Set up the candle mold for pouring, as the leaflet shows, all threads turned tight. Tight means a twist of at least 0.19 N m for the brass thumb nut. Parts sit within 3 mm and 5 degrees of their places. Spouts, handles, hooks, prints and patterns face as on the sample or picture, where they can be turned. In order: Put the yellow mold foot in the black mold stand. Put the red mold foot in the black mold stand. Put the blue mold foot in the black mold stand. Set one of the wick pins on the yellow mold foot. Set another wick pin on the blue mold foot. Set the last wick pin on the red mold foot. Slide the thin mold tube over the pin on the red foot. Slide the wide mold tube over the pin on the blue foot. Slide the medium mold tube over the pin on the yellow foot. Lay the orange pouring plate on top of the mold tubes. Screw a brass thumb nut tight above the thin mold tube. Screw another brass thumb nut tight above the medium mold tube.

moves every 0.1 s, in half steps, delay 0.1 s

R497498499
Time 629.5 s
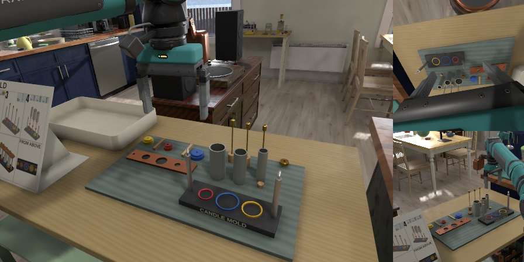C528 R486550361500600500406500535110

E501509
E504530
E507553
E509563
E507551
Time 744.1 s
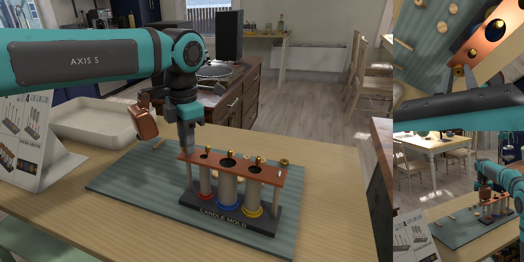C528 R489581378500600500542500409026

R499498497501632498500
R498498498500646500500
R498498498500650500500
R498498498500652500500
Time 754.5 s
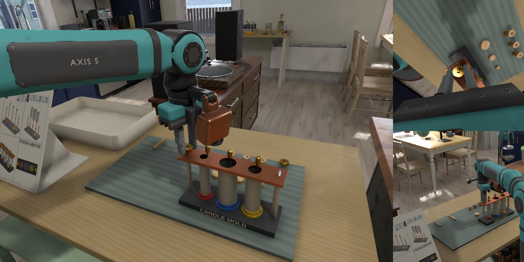C528 R489582378500600500583500556024

R496496498500654500500
R496496499500650500500
R496496500500632500500
R498496498500608500500
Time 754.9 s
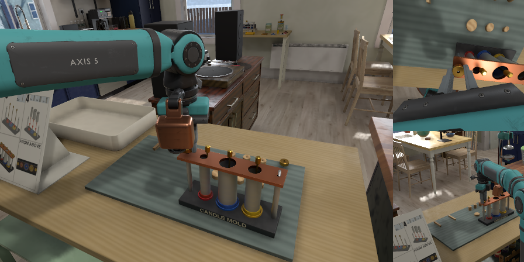C528 R489582378500600500597500477024

R497496499500570500500
R497496499500538500500
hold
hold
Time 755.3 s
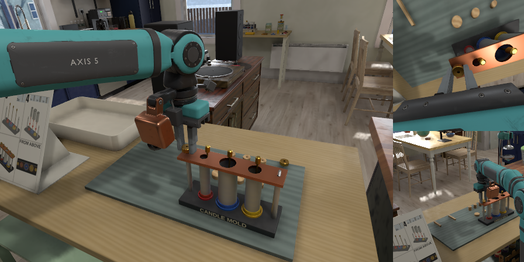C528 R489582378500600500581499442024

hold
hold
R497496500500500500510
hold
hold
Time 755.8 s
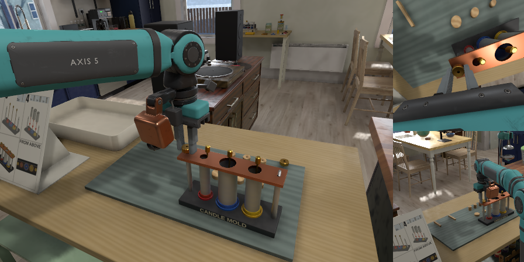C528 R489582378500600500581499441034

hold
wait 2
R498498497502486499500
R499498498502462499500
R498498497500428500500
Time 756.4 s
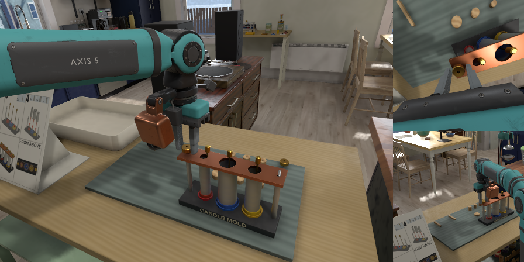C528 R489582378500600500583500444034

R497498499500394500500
R497498499500368500500
R497498499500354500500
R498498498500348500500
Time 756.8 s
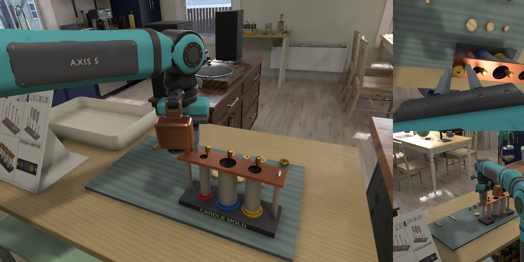C528 R489582378500600500600500496034

R498498500500348500500
R498498499500348500500
R496496498501348498500
R497496497501346498500
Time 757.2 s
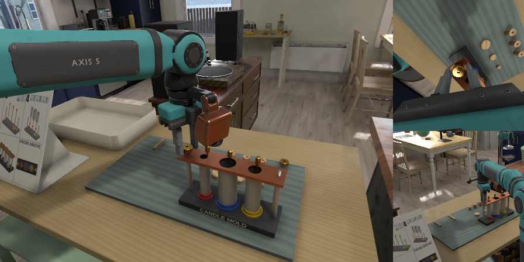C528 R489582378499600500571500570034

R496496498500346497500
R497498499499346498500
R498498501499348498500
R498498498500348500500
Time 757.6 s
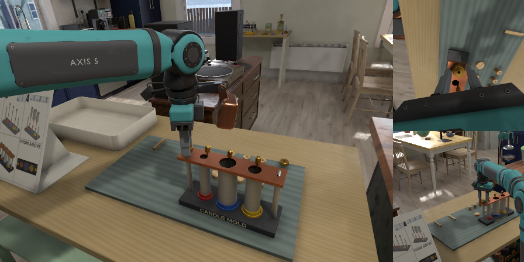C528 R489582378500600500496500600034

R498498498500348500500
R497496497500348500500
R498496499500346500500
R497496500500346500500
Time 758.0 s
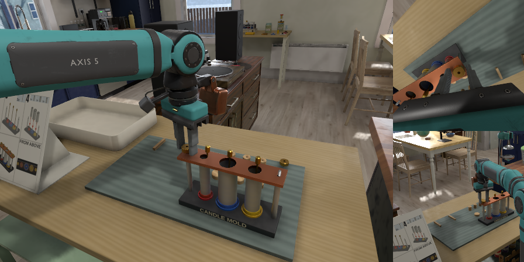C528 R489582378500600500424500565034

R497498499500346500500
R497498499500348500500
R498498498500348500500
R498498498500348500500
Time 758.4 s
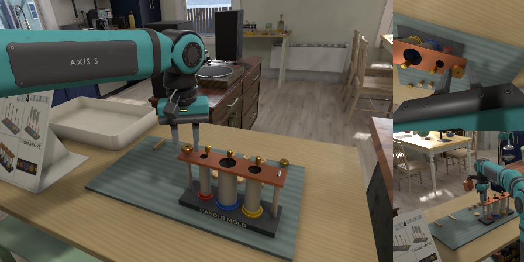C528 R489582378500600500401500488034

R498498500500348500500
R498498499500346500500
R498496499500346500500
R499496499500346500500
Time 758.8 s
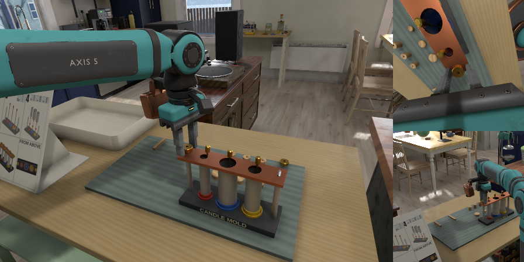C528 R489582378500600500441501419034

R497496499500348500500
R497498499498358501500
R496498498498378498500
R498498500498410498500
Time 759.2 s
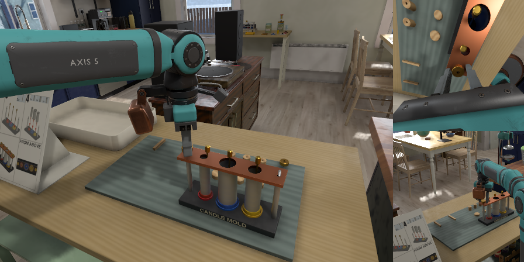C528 R489582378500600500518500402034

R496496499500448500500
R498496499500476500500
hold
R498498499500498500481
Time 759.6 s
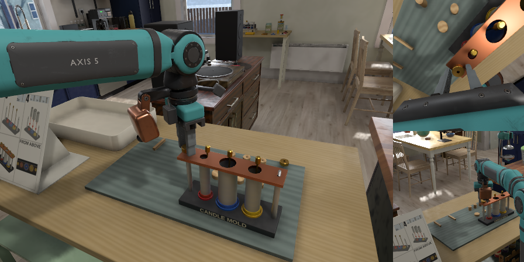C528 R489582378500600500547500412034

hold
hold
hold
R496498498500514500500
R496498498500538500500
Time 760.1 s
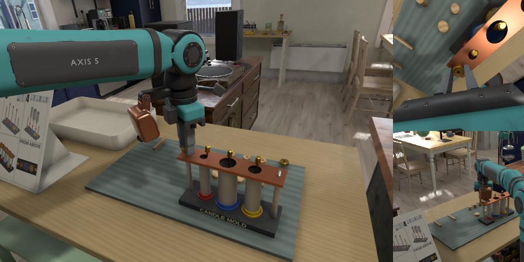C528 R489582378500600500547500412026

R496498498500574500500
R496498498500608500500
R499498497500632500500
R498498498500646500500
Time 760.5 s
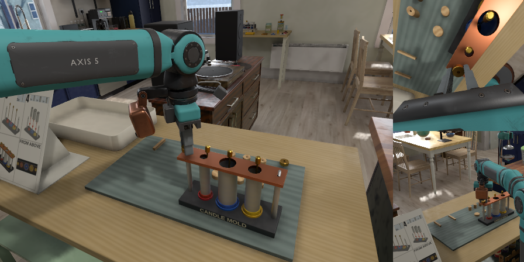C528 R489582378500600500519500402026

R498498498500652500500
R498498498500654500500
R497498497500654500500
R498498497500654500500
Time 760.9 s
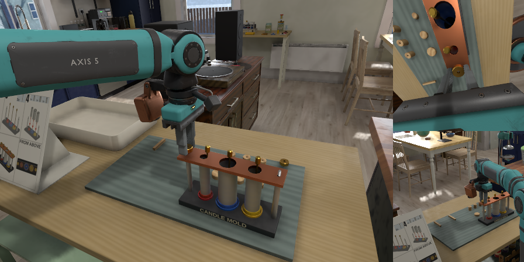C528 R489582378500600500443500418026

R497498497500654500500
R498498496500654500500
R497498497500654500500
R496498497500654500500
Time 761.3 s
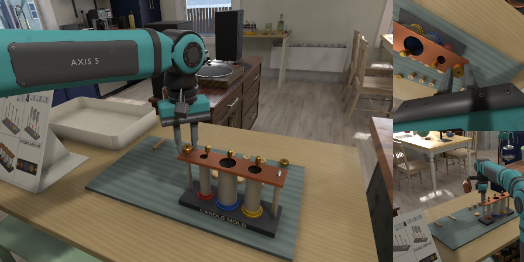C528 R489582378500600500401500486026

R498498496500654500500
R497498497502654499500
R496496497502652499500
R497496497500652500500
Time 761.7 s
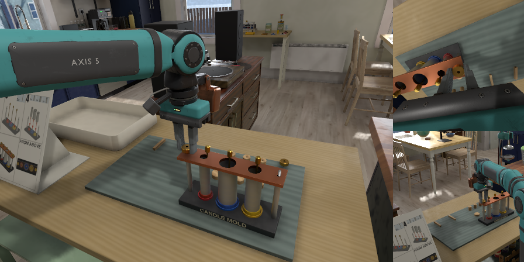C528 R489582378500600500423500564026

R497496498500652500500
R496496498500654500500
R497496497500654500500
R496496498500654500500
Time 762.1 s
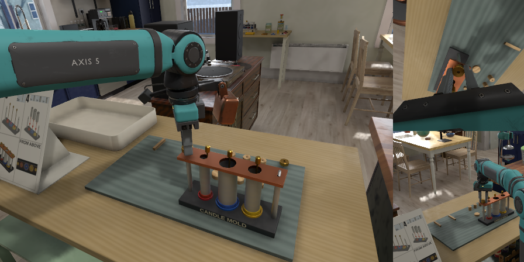C528 R489582378500600500494500600026

R498496498500654500500
R497496497500654500500
R496496498500654500500
R497496497500652500500
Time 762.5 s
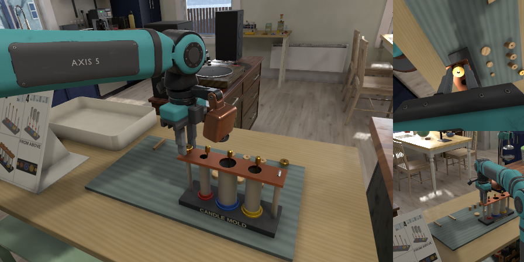C528 R489582378500600500570500572026

R497496498500652500500
R496496498500652500500
R496496497500642500500
R498496498500622500500
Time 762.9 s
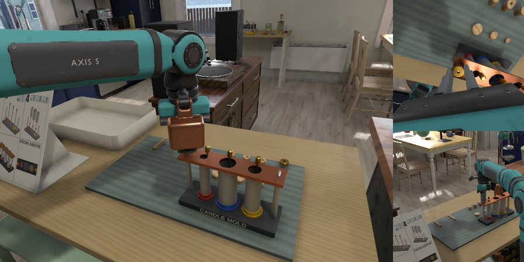C528 R489582378500600500600500497026

R498496498500590500500
R497496499500554500500
hold
hold
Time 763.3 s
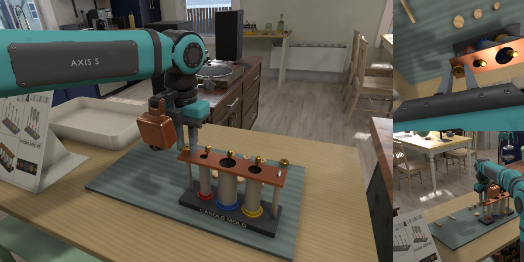C528 R489582378500600500583500444026

hold
hold
R498496497500500500510
R498496497500500500508
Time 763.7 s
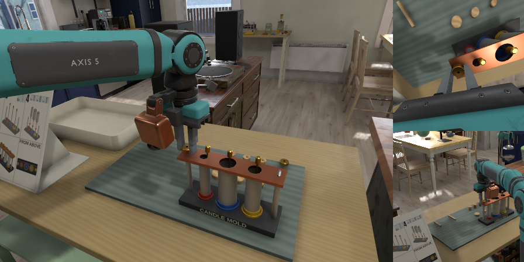C528 R489582378500600500581500441026

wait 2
R497498500
hold
R497498500500496500500
R497498500500474500500
R497498500500446500500
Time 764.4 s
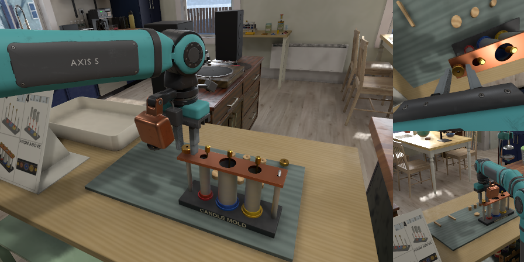C528 R489582378500600500581500441034

R497498499499408498500
R497498499499380498500
R497498499499360498500
R498498499500352500500
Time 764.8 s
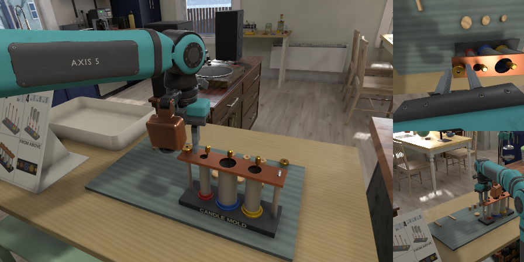C528 R489582378500600500597500477034

R498498498500348500500
R498498498500348500500
R498496499500346500500
R498496499500346500500
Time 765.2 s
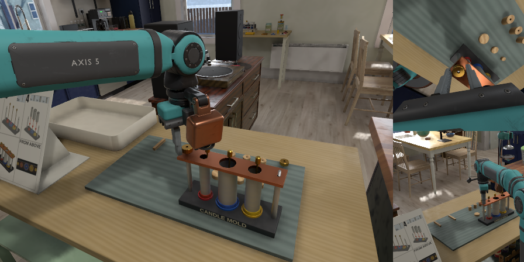C528 R489582378500600500584500554034

R497496500501346499500
R497498499502348499500
R497498497502348499500
R498498498500348500500
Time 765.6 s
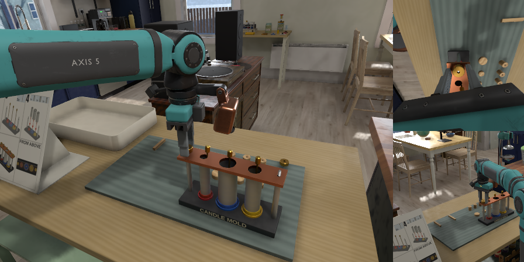C528 R489582378500600500517500599034

R498498498500348500500
R498496500500348500500
R496496498500346500500
R497496498500346500500
